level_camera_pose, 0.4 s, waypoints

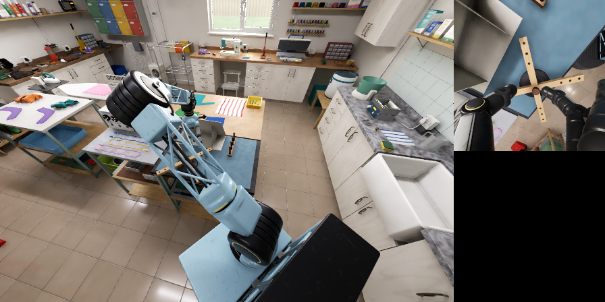R -227 689 786, 0 100 -1, 28 -1 -96, 48, tips 0 -37 176, 30 125 156, 0 34 178, -30 125 157. Base. Camera 946, 0 73 68, 100 0 0
R443672446500600499528499404048t500500500i500500500m500500500r500500500 B500500500

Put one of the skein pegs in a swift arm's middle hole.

R470657467502600497547496412048r500499500
